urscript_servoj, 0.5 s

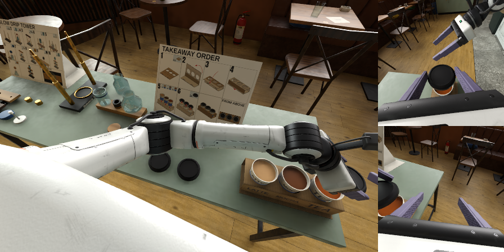R joints -17 51 22 105 -103 48 -27, 509 -444 137, 77 26 -58, 32 -95 -1, 110. L joints 56 -7 -75 82 -137 49 13, 442 -298 168, 27 -76 -59, -94 -33 0, 85. Torso joints 374. Base. Head 23 52. Camera 140 29 576, 57 24 -78, 39 -92 0
servoj([-0.3041, 0.8948, 0.3817, 1.8273, -1.8029, 0.8365, -0.4710]) # right
rq_move(36) # right
servoj([0.9854, -0.1143, -1.3077, 1.4341, -2.3883, 0.8530, 0.2204]) # left
rq_move(86) # left
set_torso([0.374])
set_base([0.000, 0.000, 0.0000])
set_head([0.3983, 0.9017])

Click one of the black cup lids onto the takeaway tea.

servoj([0.9158, -0.1055, -1.3488, 1.3636, -2.4144, 0.7533, 0.1752]) # left
rq_move(103) # left
set_base([0.000, 0.000, 0.0001])
set_head([0.3960, 0.9013])
